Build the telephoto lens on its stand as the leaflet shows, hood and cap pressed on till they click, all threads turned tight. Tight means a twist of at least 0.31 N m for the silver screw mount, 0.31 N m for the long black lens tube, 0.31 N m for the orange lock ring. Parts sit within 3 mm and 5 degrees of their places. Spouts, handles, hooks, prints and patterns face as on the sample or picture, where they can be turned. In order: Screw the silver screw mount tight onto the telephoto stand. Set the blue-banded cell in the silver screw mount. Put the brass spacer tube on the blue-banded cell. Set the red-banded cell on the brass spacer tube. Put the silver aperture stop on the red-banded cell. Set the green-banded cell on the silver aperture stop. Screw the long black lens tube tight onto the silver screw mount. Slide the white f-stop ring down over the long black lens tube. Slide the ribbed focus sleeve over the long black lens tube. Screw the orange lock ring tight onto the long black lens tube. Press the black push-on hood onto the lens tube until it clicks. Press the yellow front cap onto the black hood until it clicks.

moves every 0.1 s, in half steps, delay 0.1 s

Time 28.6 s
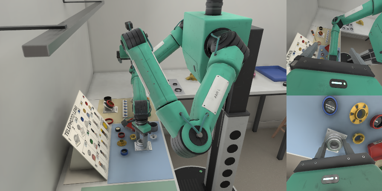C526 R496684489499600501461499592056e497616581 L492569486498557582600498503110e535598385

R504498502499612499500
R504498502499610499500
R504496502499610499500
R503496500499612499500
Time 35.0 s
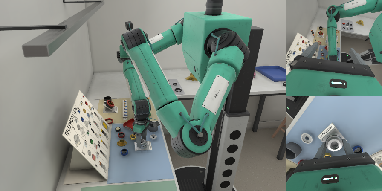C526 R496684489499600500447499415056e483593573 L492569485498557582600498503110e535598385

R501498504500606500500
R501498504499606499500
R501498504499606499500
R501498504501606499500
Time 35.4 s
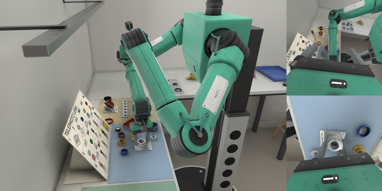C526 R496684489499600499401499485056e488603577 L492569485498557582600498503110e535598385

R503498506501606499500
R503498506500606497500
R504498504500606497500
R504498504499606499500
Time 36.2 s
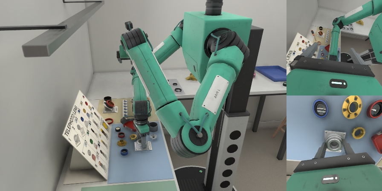C526 R495684489499600501474499596056e498617581 L492569485498557582600498503110e535598385

R504498502497606497500
R504496502499602499500
R504496502499584499500
R504496499497564500500
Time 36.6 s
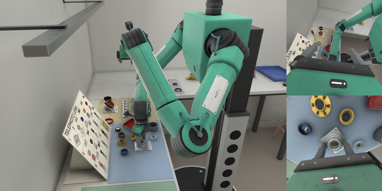C526 R496684489500600501555500583056e509627581 L492569486498557582600498503110e535598385

R504496499497554500500
R504496499497552500500
R504496499497550500500
R504496499497550500500
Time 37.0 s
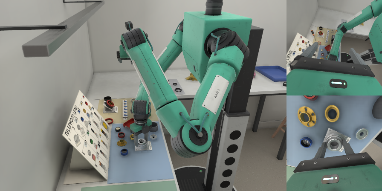C526 R496684489500600501581500559056e513631580 L492569486498557582600498503110e536598385

R504496499497546500500
R503496497497538500500
R501496499497522500500
hold
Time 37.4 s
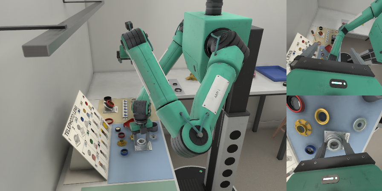C526 R496684490500600500595500531056e517634580 L492569486498557582600498503110e536598385

R501496499499504501500
hold
hold
R501496499499502501517
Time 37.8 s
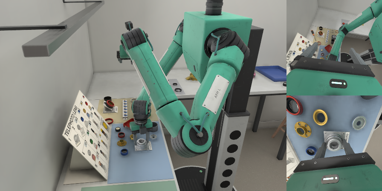C526 R496684490500600500596500528056e518634579 L492569486498557582600498503110e536598385

hold
R503498500
hold
hold
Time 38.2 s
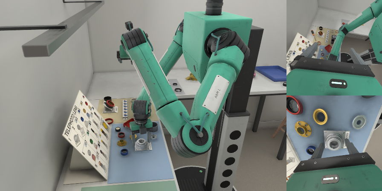C526 R496684489500600500596500527073e518634579 L492569485498557582600498503110e536598385

hold
R501498501500480500500
R501498501500458500500
R501498501500438500500
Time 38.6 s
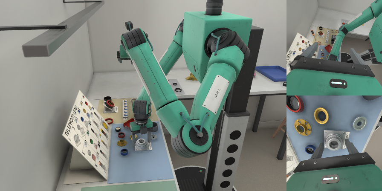C526 R496684489500600500591500540073e516633580 L492569486498557582600498503110e536598385

R503498503500430500500
R501498501500438500500
R501496504500452500500 L503500503
R501486504501470501500 L501512501500496500500
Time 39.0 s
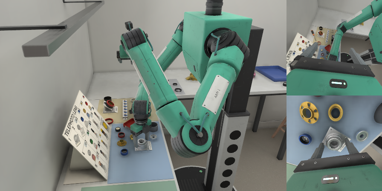C526 R496684489500600500568500573073e511629581 L492569486498557582600498503110e536598385

R500474508501482504500 L497530500500492500500
R497462527504480507500 L494558497499484501500
R493458552507474510500 L490582495499478501500
R490460575507470510500 L488598492497474500500
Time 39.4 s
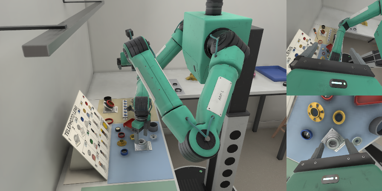C526 R495678493496600502554500584073e507626583 L490578485491557582599498512110e541601383

R488468587506468513500 L485604492497474500500
R485474590506466513500 L485606492499472501500
R485476590505466514500 L486606491499472501500
R485478590505466514500 L488608490499472501500
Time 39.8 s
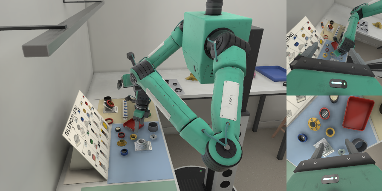C526 R492672510486599505532500595073e502620598 L487600483476558578595499531110e558607381

R486478589504466516500 L488608490497472500460
R486478589502464514500 L485606489497470500460e561540520
R485478590502466514500 L485606489497472500460e557544527
R486478589501466516500 L486608491500472500473
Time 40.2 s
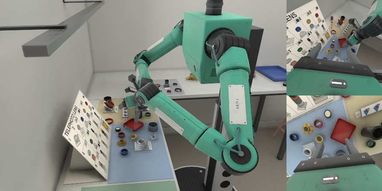C526 R489667529474596501507500600073e501611618 L484623480460558571587499550076e572614382

R488478587499466514500 L486608488499472501500
R486476586499466514500 L488606487497470500500
R486476586498466515500e539434602 L488606487497470500500
R486478586495466515500e551428603 L486606488499472499500
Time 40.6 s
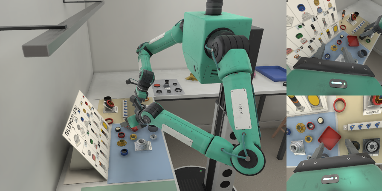C526 R486662547464593493482500598073e506600640 L480646478446559560574499567060e584623390

R488478584495466515500 L488606487500472500500
R489478580495468513500 L488600487499472501500
R490480572495470513500 L491592487497474500500
R492484553497478508500 L493568490497482500500
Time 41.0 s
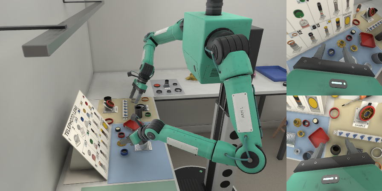C526 R483658565458589481458500591073e519585661 L478669475436559548560500580060e594633403

R496490534497486506500 L496544493500488500500
R499494514 L497520494
R501498504500498500500
L501498499
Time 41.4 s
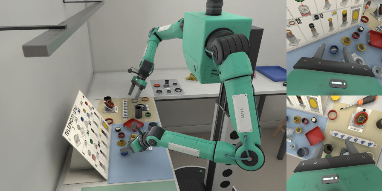C526 R482656571457587475450500587073e528577669 L477677474432560543554500584060e598638411

hold
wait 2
R503498497
L503496500
hold
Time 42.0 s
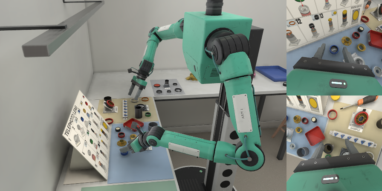C526 R482656571457587475450500587073e528577669 L477677474432560543554500584060e598638411

hold
hold
L500512503
L498526507
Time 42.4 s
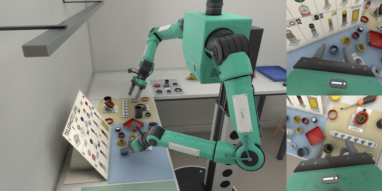C526 R482656571457587475450500587073e528577669 L477677474432560543554500584060e598638411

L492536512
L487538512499498499500
L488532508
R501498499 L494520505501500499500
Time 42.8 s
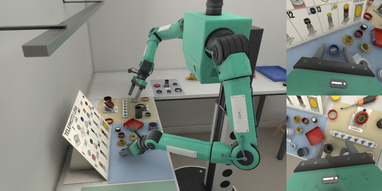C526 R482656571457587475450500587073e528577669 L474685477433561542553500585060e596641415

L499508501
hold
L501498499
L501498499500500500469
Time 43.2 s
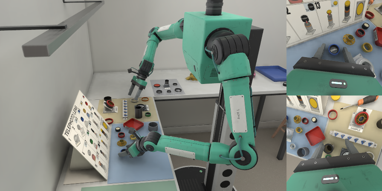C526 R482656571457587475450500587073e528577669 L474687477433560543553499585060e595641415

hold
hold
hold
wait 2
L503488500500502500500
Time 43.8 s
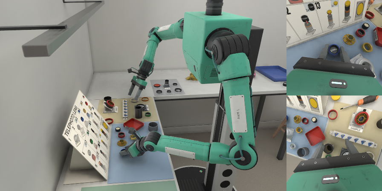C526 R482656571457587475450500587073e528577669 L474687477433560543553499585039e595641415

L503476500500504500500
L508458500499508501500
L523448498500512500500e496474455
L550444495501514501500e514460436
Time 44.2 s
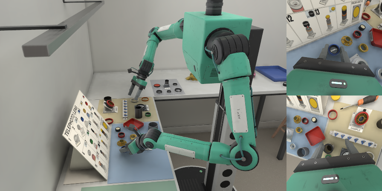C526 R482656571457587475450500587073e528577669 L475681477435560545557500582039e594639413

L578452491501518501500e533448426
L591468490500518500500e541442430
L585480490500516500500
L564490493500512500500
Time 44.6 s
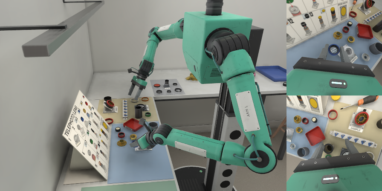C526 R482656571457587475450500587073e528577669 L490672475440560553566500575039e601629399

L540494496500508500500
L517498498
L507498499
L503498500
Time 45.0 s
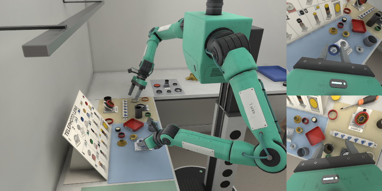C526 R482656571457587475450500587073e528577669 L497671474443560556570500572039e605622392

hold
L501498501
L501500510
L499500523
L498502545
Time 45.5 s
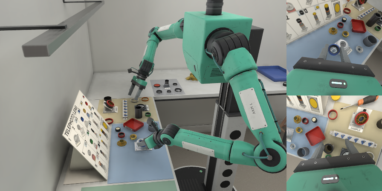C526 R482656571457587475450500587073e528577669 L498671475443560556570500572039e605623393

L497504562
L496508564500500500500
L498512554
L500516533
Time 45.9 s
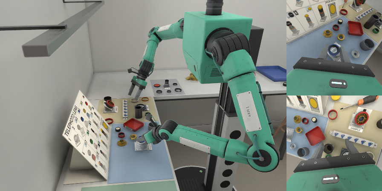C526 R482656571457587475450500587073e528577669 L497672486443560556570500572039e605632404

L501516510
L501514499
L501510499
L503508500
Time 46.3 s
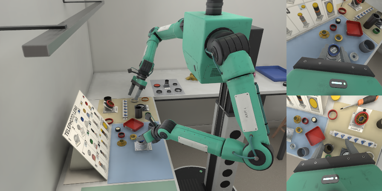C526 R482656571457587475450500587073e528577669 L496676490443560556570500572039e604635408

L503508500
L501508499
L501506499
hold
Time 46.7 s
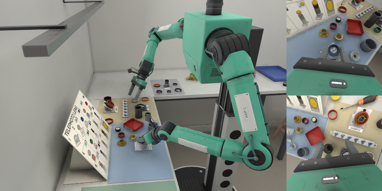C526 R482656571457587475450500587073e528577669 L496678491443560556570500572039e605635408

hold
L501500499499500499517
L501498499
L501496499500500500500
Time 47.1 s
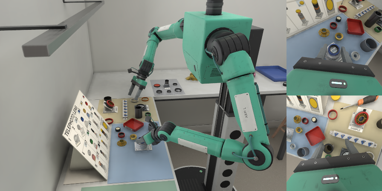C526 R482656571457587475450500587073e528577669 L496678490444561556570499572056e604635408

hold
L503498500
hold
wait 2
L507492493497502497500
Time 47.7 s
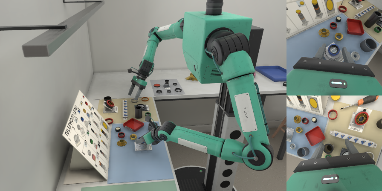C526 R482656571457587475450500587073e528577669 L496678491443561556570499572056e604635408

L513482491495504494500
L510474499488508490500
L501474516482512484504e446510498
L480488537478514479500
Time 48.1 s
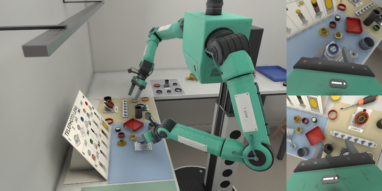C526 R482656571457587475450500587073e528577669 L498674490450567554573500569058e599635407

L464508555475514479500
L458518560477514481500
L462520553480514483500
L474514537484510488500
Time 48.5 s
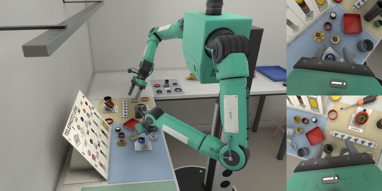C526 R482656571457587475450500587073e527577669 L490676501466582546579499561060e578642418

L486508523489506491500
L495502510
hold
hold
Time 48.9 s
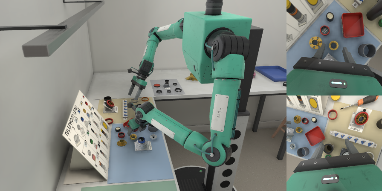C526 R482656571457587475450500587073e528577669 L487678506472587541582499558060e572643422

hold
hold
L501500499
hold
hold
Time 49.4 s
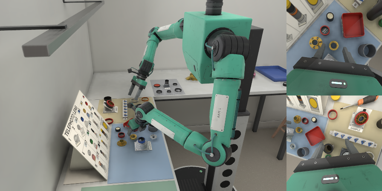C526 R482656571457587475450500587073e528577669 L487678506472587541582499558060e572643422

L503498497
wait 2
L499510501
L495524507
L494536511
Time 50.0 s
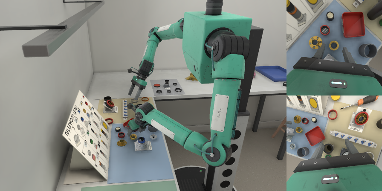C526 R482656571457587475450500587073e528577669 L487680506472587541582499558060e572643422

L494540511
L495530507
L498518504
hold
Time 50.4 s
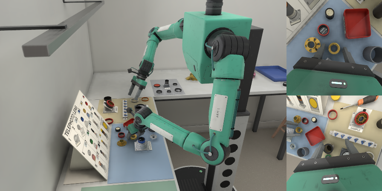C526 R482656571457587475450500587073e528577669 L485687508472587541582499558060e572644425

L500502500
L501500499
L501498499500500500469
hold
hold
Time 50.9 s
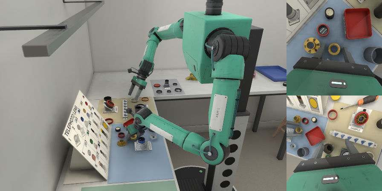C526 R482656571457587475450500587073e528577669 L485688509472587541582499558054e571645425

hold
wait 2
L501490499
L503478497
L504458496
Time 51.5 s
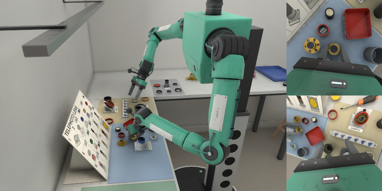C526 R482656571457587475450500587073e528577669 L485687509472587541582499558039e571644425

L506440492
L514426474e501492477
L525422456
L532438441
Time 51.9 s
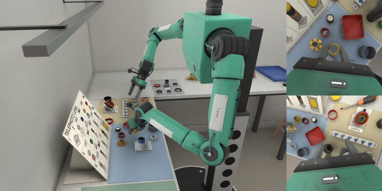C526 R482656571457587475450500587073e528577669 L487674505472587541582499558039e572642420

R503498497 L533462438
L525492453
L514510474
L508512490
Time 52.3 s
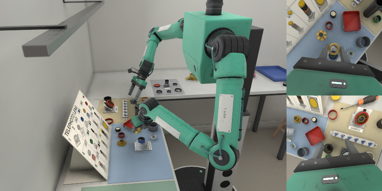C526 R482656571457587475450500587073e528577669 L492667495472587541582499558039e576639412

L503504497
hold
hold
L507500493501500501500
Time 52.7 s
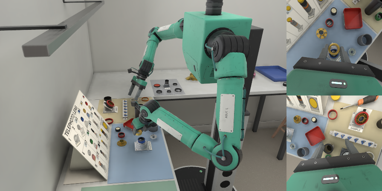C526 R482656571457587475450500587073e528577669 L493669493472587541582499558039e577638411

L515504489
L521512484501500501500
L522516483
L515516487501500501500
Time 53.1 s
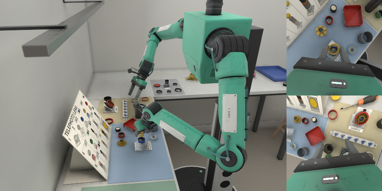C526 R482656571457587475450500587073e528577669 L496671491471586542582499558039e581637408

L506514495
L501512499
L501508501
L501508501
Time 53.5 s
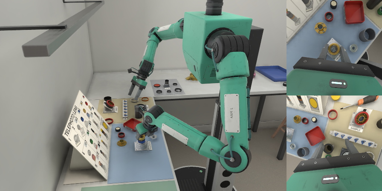C526 R482656571457587475450500587073e528577669 L497674490471586542582499558039e583637407

L501508499
L503508497
L503506497
L501504499
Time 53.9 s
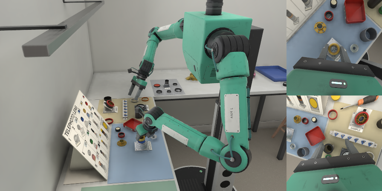C526 R482656571457587475450500587073e528577669 L497676490471586542582499558039e584637407

hold
hold
L501500499500500500517
hold
hold
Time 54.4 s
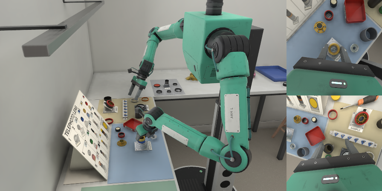C526 R482656571457587475450500587073e528577669 L497676490471586542582499558052e584637407

hold
hold
hold
L504486496503502503500
L503474494505504506500
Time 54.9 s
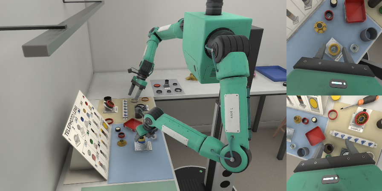C526 R482656571457587475450500587073e528577669 L497676490471586542582499558056e584637407

L493458498510508508500
L477452510515512511504
L452472530521516511500
L431500549522516512500
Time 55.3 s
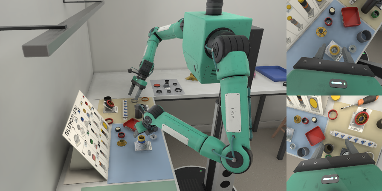C526 R482656571457587475450500587073e528577669 L495669491469581550585500553056e583635404

L421516559523516514500e443522544
L424522559523516514500e443520547
L431526552524516511500e446516544
L444530543519514509500e452512539
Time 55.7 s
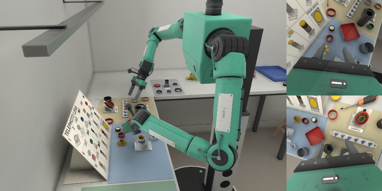C526 R482656571457587475450500587073e528577669 L477672504470567568591500541060e568639413

L463528528514508506500
L481522515510504505500
hold
L500502500
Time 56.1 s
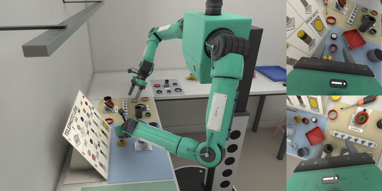C526 R482656571457587475450500587073e528577669 L470677509472559575594499535060e564640417

hold
hold
L500510506500502500500
L498524513
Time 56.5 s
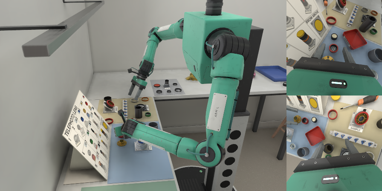C526 R482656571457587475450500587073e528577669 L470677509472559576594500535060e564640417

L496534520
L495538521
L495530518
L498520510
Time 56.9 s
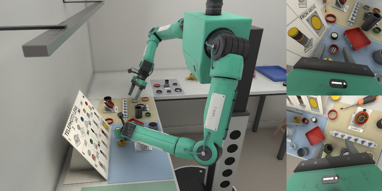C526 R482656571457587475450500587073e528577669 L469684513473559576594500534060e562642422

hold
hold
L501498499
L501498499500500500469
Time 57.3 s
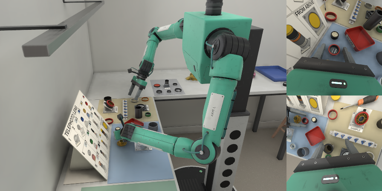C526 R482656571457587475450500587073e528577669 L468687514472559576594500534060e562642424

hold
L501498499
hold
hold
